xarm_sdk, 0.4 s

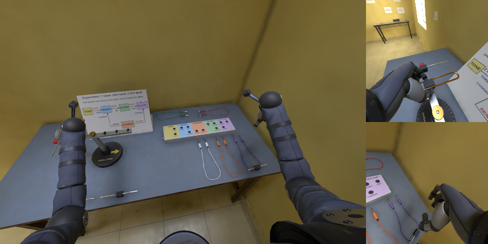R 517 -501 259, 0 0 -100, 42 -91 0, 25, tips 16 19 107, 16 74 107, 6 44 74, -10 41 66, -22 39 59. L 668 419 225, 54 1 -84, -2 -100 -2, 9, tips 16 -31 124, 15 -63 125, 7 -45 62, -10 -43 55, -22 -42 51. Base. Head -12 45. Camera 129 -17 754, 69 -15 -71, -21 -98 0
right.set_servo_cartesian([517.4, -500.9, 258.9, -179.9, -0.3, 25.1])
right.set_gripper_position(220)
right.move_thumb(15.8, 19.2, 106.5)
right.move_index(16.4, 74.4, 107.3)
right.move_middle(6.5, 43.8, 74.0)
right.move_ring(-9.9, 40.7, 65.9)
right.move_little(-21.5, 39.3, 59.3)
left.set_servo_cartesian([668.4, 419.2, 224.7, -178.5, -32.3, -2.0])
left.set_gripper_position(77)
left.move_thumb(15.5, -30.5, 123.8)
left.move_index(15.2, -63.3, 124.9)
left.move_middle(6.6, -45.0, 62.1)
left.move_ring(-9.9, -42.6, 55.5)
left.move_little(-22.0, -41.9, 50.6)
base.move(0.0, 0.0, 0.0)
head.move(-11.9, 45.4)

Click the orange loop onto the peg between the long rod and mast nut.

right.set_servo_cartesian([517.3, -501.0, 258.8, -179.9, -0.3, 25.1])
right.set_gripper_position(223)
right.move_thumb(15.5, 19.4, 105.8)
right.move_index(16.9, 74.5, 107.3)
right.move_ring(-10.0, 40.7, 66.1)
right.move_little(-21.2, 38.9, 59.0)
left.set_servo_cartesian([669.2, 419.2, 210.6, -178.3, -32.4, -2.1])
left.set_gripper_position(0)
left.move_thumb(16.2, -39.2, 121.6)
left.move_index(16.3, -54.7, 122.6)
left.move_middle(6.5, -45.1, 62.0)
left.move_ring(-10.1, -42.0, 56.0)
left.move_little(-21.5, -41.4, 51.0)
